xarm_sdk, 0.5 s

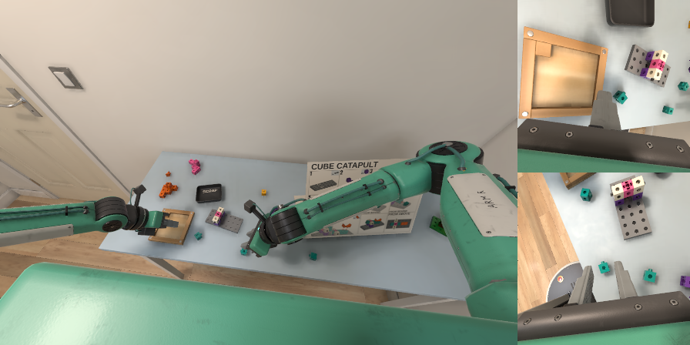R 343 69 882, 7 52 -85, 95 -29 -10, 32. L 380 341 856, 30 -39 -87, -5 -92 40, 0. Base. Head 6 50. Camera 131 10 1485, 64 7 -77, 11 -99 0
right.set_servo_cartesian([343.2, 68.6, 881.9, -173.2, -31.0, 69.5])
right.set_gripper_position(245)
left.set_servo_cartesian([379.9, 341.5, 855.8, 155.3, -17.1, 4.7])
left.set_gripper_position(0)
base.move(0.0, 0.0, 0.0)
head.move(6.3, 50.0)

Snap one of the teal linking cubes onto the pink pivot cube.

right.set_servo_cartesian([329.5, 52.4, 831.5, -179.5, -35.6, 81.8])
left.set_servo_cartesian([380.0, 341.6, 855.8, 155.3, -17.1, 4.7])
left.set_gripper_position(4)
